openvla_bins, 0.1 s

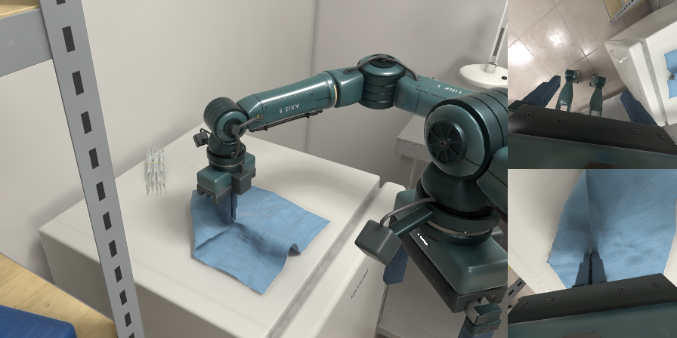R -49 90 913, -1 83 55, 63 -43 65, 3. L 170 147 475, 0 84 55, -25 -53 81, 110. Camera 614, 0 -84 -54

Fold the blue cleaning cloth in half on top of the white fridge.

129 127 124 126 132 131 10 128 128 128 128 128 128 255
